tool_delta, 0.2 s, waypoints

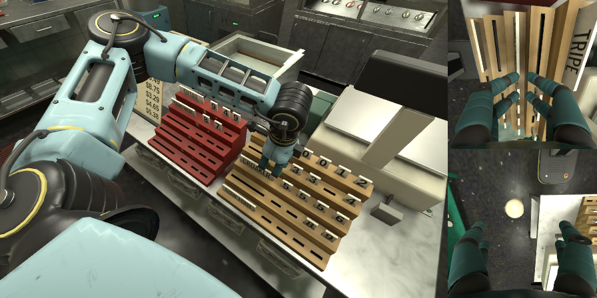R 533 259 -93, 0 100 0, -78 0 63, 112, tips 19 -66 131, 19 66 131, -19 66 131, -19 -66 131. L 139 441 315, 11 98 16, 61 -19 77, 9, tips 19 13 131, 19 -12 130, -19 -13 131, -19 12 131. Base. Head 39 50. Camera 599, 0 77 64, 100 0 0

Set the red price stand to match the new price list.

R500499500500500500500 L451493514499499500501t500500500i500499500m500499500r500501500 B500500500
